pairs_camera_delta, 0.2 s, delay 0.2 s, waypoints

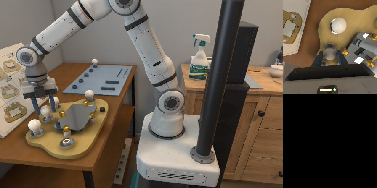R -382 63 759, 0 89 46, 91 -18 36, 46. Base. Camera 1261, 0 -89 -46

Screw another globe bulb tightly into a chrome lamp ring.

position x=+0 y=+0 z=+0 rotation rx=-0.4 ry=-51.2 rz=-26.5 | base forward=+0 left=+0 turn_left=+0.0
